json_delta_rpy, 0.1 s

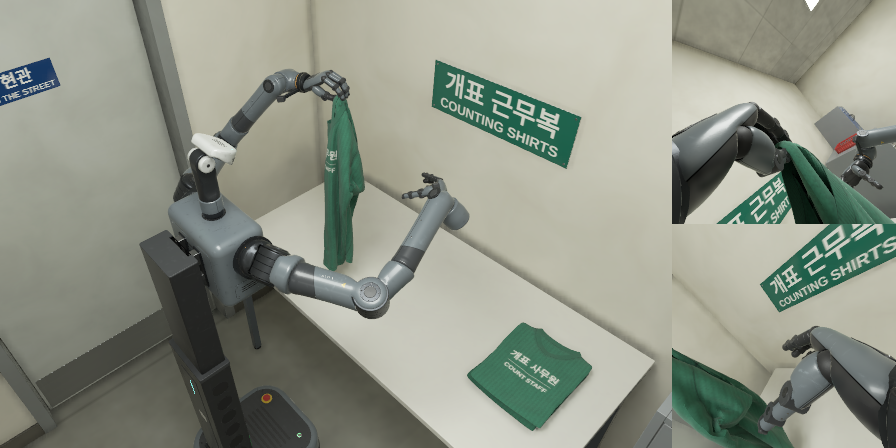R 626 -256 593, -17 93 -33, 98 18 -1, 96, tips 17 -13 122, 29 106 123, 6 107 125, -18 107 121. L 568 30 816, 27 -83 -50, -16 47 -87, 0, tips 17 -45 120, 25 -60 124, 6 -60 124, -13 -55 121. Base. Camera -460 -1176 1668, 48 59 -65, 75 -66 -4

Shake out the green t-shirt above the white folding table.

{"left": {"position": {"x": -3.0, "y": 0.8, "z": 0.8}, "rotation": {"roll": -0.1, "pitch": 0.0, "yaw": -3.0}}}
